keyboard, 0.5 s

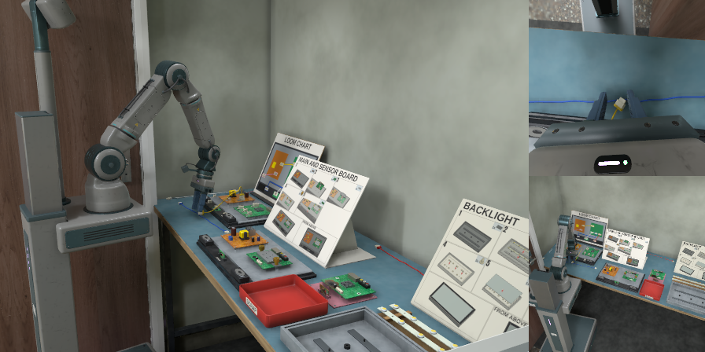R -267 571 1879, -22 96 -17, -56 1 83, 36. Base. Camera 1431, 0 23 97, 100 0 0

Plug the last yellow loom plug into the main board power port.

> d16 r12 w21 k18 e30 j7 x8
